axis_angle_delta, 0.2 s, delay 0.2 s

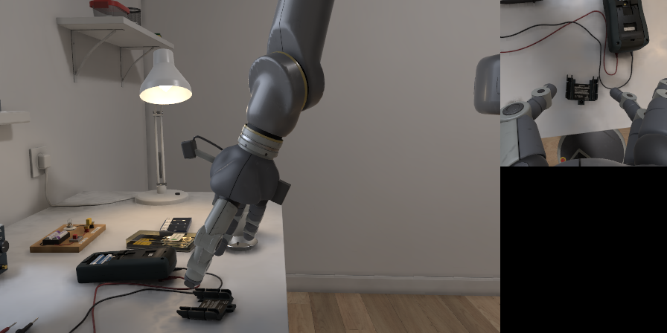R 411 433 84, 33 24 -91, 58 -81 0, 96, tips 0 -61 176, 30 124 158, 0 59 178, -30 125 157. Camera -101 808 313, 74 -66 -15, -66 -75 0

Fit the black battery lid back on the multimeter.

position: -0.1 0.1 -3.6; rotation: -0.07 -0.07 -1.00 0.5; gripper: 9.2; thumb: 0.0 0.1 0.0; index: 0.0 0.2 -0.2; middle: 0.0 -0.1 0.0; ring: 0.0 -0.1 0.1
